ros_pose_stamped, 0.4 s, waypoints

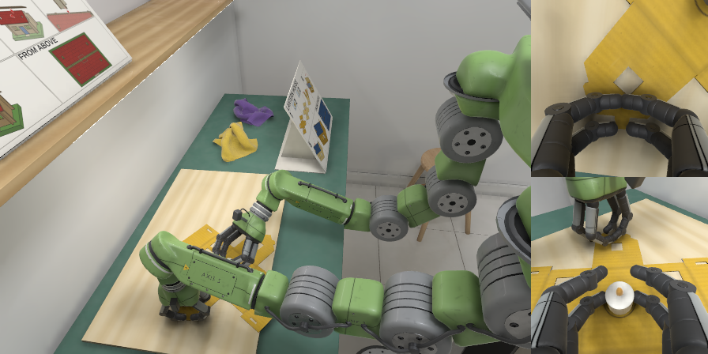R 609 -33 49, 45 71 -54, 84 -54 0, 26, tips 18 -21 147, 18 21 146, -18 23 146, -18 -23 147. L 668 102 7, 2 -8 -100, -98 -19 0, 0, tips 18 7 129, 18 -4 129, -18 -9 130, -18 16 130. Base. Camera 329 525 816, 21 -76 -62, -97 -22 -5
right_pose: {position: {x: 0.6094, y: -0.0334, z: 0.0486}, orientation: {x: -0.771, y: -0.420, z: -0.419, w: 0.230}}
right_gripper: {position: 0.0265}
right_thumb: {thumb_x: 0.0185, thumb_y: -0.0215, thumb_z: 0.1467}
right_index: {index_x: 0.0184, index_y: 0.0210, index_z: 0.1464}
right_middle: {middle_x: -0.0184, middle_y: 0.0228, middle_z: 0.1465}
right_ring: {ring_x: -0.0184, ring_y: -0.0230, ring_z: 0.1466}
left_pose: {position: {x: 0.6683, y: 0.1025, z: 0.0074}, orientation: {x: 0.772, y: -0.634, z: 0.034, w: 0.027}}
left_gripper: {position: 0.0000}
left_thumb: {thumb_x: 0.0184, thumb_y: 0.0066, thumb_z: 0.1291}
left_index: {index_x: 0.0184, index_y: -0.0036, index_z: 0.1291}
left_middle: {middle_x: -0.0184, middle_y: -0.0091, middle_z: 0.1301}
left_ring: {ring_x: -0.0184, ring_y: 0.0158, ring_z: 0.1300}
base: {forward: 0.0000, left: 0.0000, turn_left: 0.000}

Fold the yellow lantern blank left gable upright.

right_pose: {position: {x: 0.6092, y: -0.0330, z: 0.0468}, orientation: {x: -0.772, y: -0.420, z: -0.418, w: 0.230}}
right_thumb: {thumb_x: 0.0184, thumb_y: -0.0213, thumb_z: 0.1469}
right_index: {index_x: 0.0184, index_y: 0.0213, index_z: 0.1465}
right_middle: {middle_x: -0.0184, middle_y: -0.0130, middle_z: 0.1287}
right_ring: {ring_x: -0.0184, ring_y: 0.0140, ring_z: 0.1287}
left_pose: {position: {x: 0.6691, y: 0.1026, z: 0.0147}, orientation: {x: 0.771, y: -0.636, z: 0.029, w: -0.008}}
left_gripper: {position: 0.0002}
left_thumb: {thumb_x: 0.0184, thumb_y: -0.0023, thumb_z: 0.1227}
left_index: {index_x: 0.0184, index_y: 0.0108, index_z: 0.1188}
left_middle: {middle_x: -0.0184, middle_y: 0.0083, middle_z: 0.1187}
left_ring: {ring_x: -0.0184, ring_y: -0.0018, ring_z: 0.1205}
base: {forward: 0.0001, left: -0.0001, turn_left: 0.000}
